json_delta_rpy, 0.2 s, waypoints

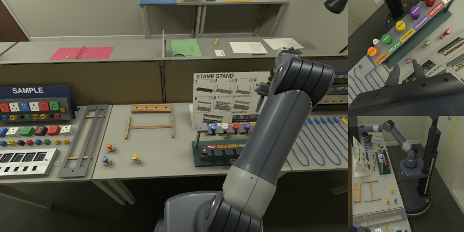R 475 -285 184, -37 17 -91, 43 90 0, 36. Head -3 50. Camera 19 148 717, 64 -3 -77, -5 -100 0

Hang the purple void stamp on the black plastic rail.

{"arm": {"position": {"x": -11.2, "y": 0.8, "z": -85.0}, "rotation": {"roll": 0.6, "pitch": 0.5, "yaw": 23.3}}, "head": {"pan": -0.1, "tilt": 0.0}}
